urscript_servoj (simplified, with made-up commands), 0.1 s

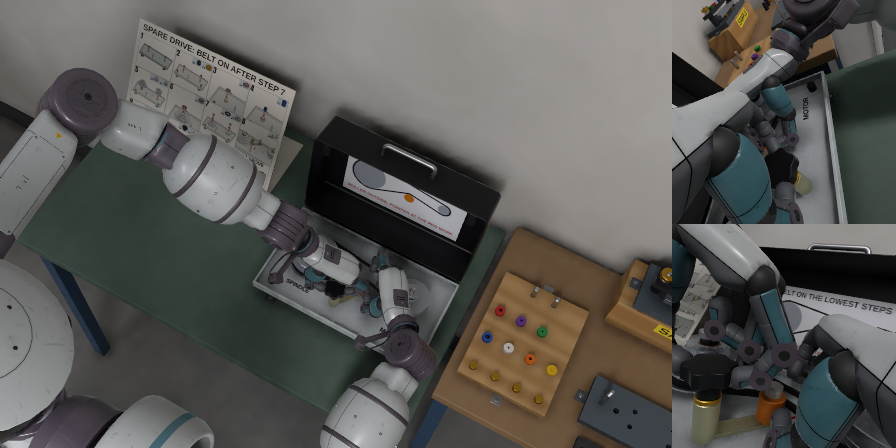R joints 12 17 7 95 69 -53 -32, 669 -242 862, 29 53 -79, 85 23 47, 26, tips 25 26 133, 25 91 135, 9 54 93. L joints 98 12 -124 92 68 -20 30, 602 -189 891, 0 0 -100, -37 93 -1, 21, tips 24 -29 133, 26 -86 135, 9 -55 79. Torso joints 566. Base. Camera -102 -486 2537, 45 20 -87, 48 -88 5
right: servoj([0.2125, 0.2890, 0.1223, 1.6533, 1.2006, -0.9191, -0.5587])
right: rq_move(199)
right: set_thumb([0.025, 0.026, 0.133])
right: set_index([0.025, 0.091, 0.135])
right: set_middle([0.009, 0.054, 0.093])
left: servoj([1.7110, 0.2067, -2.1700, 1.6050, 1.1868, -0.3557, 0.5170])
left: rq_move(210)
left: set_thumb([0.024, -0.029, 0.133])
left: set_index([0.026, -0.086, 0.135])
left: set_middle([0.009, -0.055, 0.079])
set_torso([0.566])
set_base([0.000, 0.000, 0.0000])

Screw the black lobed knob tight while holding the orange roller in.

right: servoj([0.2134, 0.2887, 0.1226, 1.6522, 1.2010, -0.9187, -0.5586])
right: set_thumb([0.026, 0.026, 0.133])
left: servoj([1.7139, 0.2016, -2.1717, 1.6014, 1.2014, -0.3555, 0.5114])
left: rq_move(243)
left: set_thumb([0.027, -0.057, 0.122])
left: set_index([0.030, -0.060, 0.122])
set_base([0.000, 0.000, -0.0001])
